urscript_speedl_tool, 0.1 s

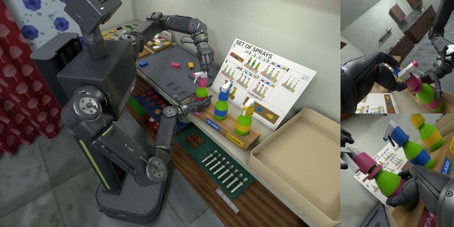R 130 645 761, 39 0 92, 92 0 -39, 62, tips 13 5 105, 18 87 105, 4 73 105, -10 74 102, -23 72 92. L 131 504 776, 9 91 -42, -17 42 89, 44, tips 13 -11 105, 20 -68 106, 6 -68 106, -8 -34 54, -18 -33 49. Base. Camera 1569, -3 71 70, 100 4 0

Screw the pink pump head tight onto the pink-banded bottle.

speedl(in_tool([-0.001, 0.005, -0.001, 0.00, 0.00, 0.00]), a=5) # right
rq_move(67) # right
set_thumb([0.005, 0.075, 0.000]) # right
set_index([0.002, -0.036, 0.010]) # right
set_middle([0.000, 0.000, 0.000]) # right
set_ring([0.000, 0.021, -0.010]) # right
set_little([0.000, 0.019, 0.000]) # right
speedl(in_tool([-0.003, -0.003, 0.003, 0.00, 0.00, 0.00]), a=5) # left
rq_move(114) # left
set_thumb([0.000, 0.000, 0.000]) # left
set_index([0.000, 0.000, 0.000]) # left
set_middle([0.000, 0.000, 0.000]) # left
set_ring([0.000, 0.001, 0.011]) # left
set_little([0.000, 0.000, 0.000]) # left
set_base([0.000, 0.000, 0.00])
